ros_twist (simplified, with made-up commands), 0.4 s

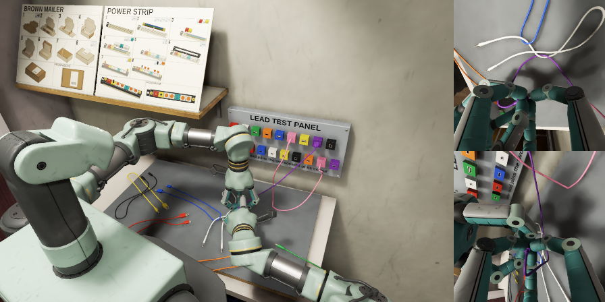R 510 43 103, 76 57 -31, -34 -5 -94, 4, tips 0 -11 133, 9 5 133, -5 7 132. L 517 46 98, -8 -5 -100, 80 59 -9, 9, tips 0 11 131, 13 -5 131, -12 -5 131. Base. Camera -73 -357 799, 66 50 -56, 57 -82 -6

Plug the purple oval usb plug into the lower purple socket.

right_twist: {linear: {x: 0.000, y: 0.000, z: 0.000}, angular: {x: 0.00, y: 0.00, z: 0.00}}
right_gripper: {position: 0.000}
right_thumb: {thumb_x: 0.000, thumb_y: 0.000, thumb_z: 0.000}
right_index: {index_x: 0.001, index_y: 0.001, index_z: 0.003}
right_middle: {middle_x: 0.000, middle_y: 0.000, middle_z: 0.000}
left_twist: {linear: {x: 0.000, y: 0.000, z: 0.000}, angular: {x: 0.00, y: 0.00, z: 0.00}}
left_gripper: {position: 0.022}
left_thumb: {thumb_x: 0.000, thumb_y: 0.017, thumb_z: 0.003}
left_index: {index_x: 0.012, index_y: -0.012, index_z: 0.001}
left_middle: {middle_x: -0.010, middle_y: -0.008, middle_z: 0.001}
cmd_vel: {linear: {x: 0.000, y: 0.000}, angular: {z: 0.000}}
